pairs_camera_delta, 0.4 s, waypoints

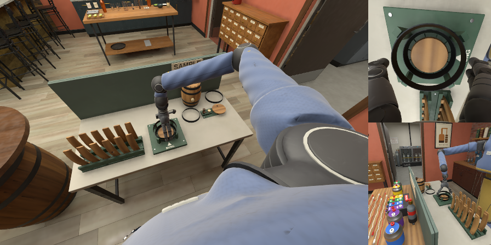R -137 37 986, -2 63 78, 32 74 -59, 152, tips 0 -106 168, 15 101 172, -15 103 171. Base. Camera 889, 0 -62 -79

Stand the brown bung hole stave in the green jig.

position x=-1 y=-6 z=-9 rotation rx=+0.0 ry=+0.0 rz=-0.2 thumb thumb_x=+0 thumb_y=+0 thumb_z=+0 index index_x=+0 index_y=+2 index_z=-1 middle middle_x=+0 middle_y=+1 middle_z=-1 | base forward=+0 left=+0 turn_left=+0.0
